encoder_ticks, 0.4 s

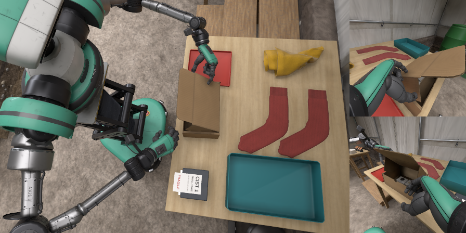R joints 39 85 -67 130 98 -14 11, 354 -131 142, -14 63 -77, 93 36 12, 28, tips 15 25 124, 21 68 125, 4 68 125, -12 69 122, -27 71 109. L joints 31 48 -34 96 100 -54 -2, 483 118 154, -28 -65 -71, -88 47 -9, 44, tips 16 -7 124, 15 -87 125, 6 -44 74, -9 -40 66, -21 -40 59. Torso joints 296. Base. Camera 501 -318 996, -13 28 -95, 99 12 -10
2491,3012,1285,3526,3160,1889,2175,28,15,25,124,21,68,125,4,68,125,-12,69,122,-27,71,109,2406,2599,1665,3142,3190,1438,2023,44,16,-7,124,15,-87,125,6,-44,74,-9,-40,66,-21,-40,59,296,0,0,2048

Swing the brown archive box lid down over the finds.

2500,3001,1350,3382,3463,1732,1933,28,15,25,124,21,68,125,4,68,125,-12,68,122,-28,71,109,2437,2587,1633,3111,3174,1388,2051,42,15,-7,124,14,-85,125,6,-44,74,-9,-40,65,-21,-40,59,296,0,0,2048
